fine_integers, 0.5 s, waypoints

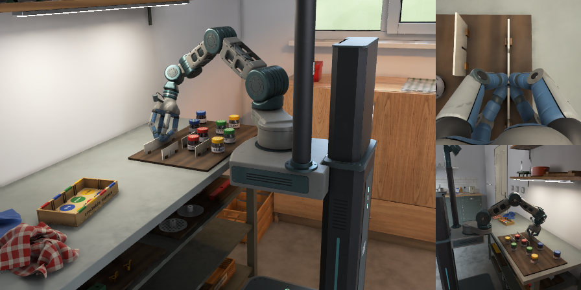R 595 -119 48, 1 50 -87, 70 -62 -35, 4, tips 0 -11 157, 12 0 157, 0 12 157, -12 0 157. Base. Camera -393 1319 592, 43 -84 -32, -90 -44 -3
59464,-11894,4831,-24491,-10047,-2752,388,0,-1126,15683,1172,0,15708,0,1162,15674,-1156,0,15663,0,0,0

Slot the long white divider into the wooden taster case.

58935,-7321,11517,-24438,-10109,-2675,0,0,245,14913,-835,0,14437,0,-842,14406,852,0,14399,4,0,2
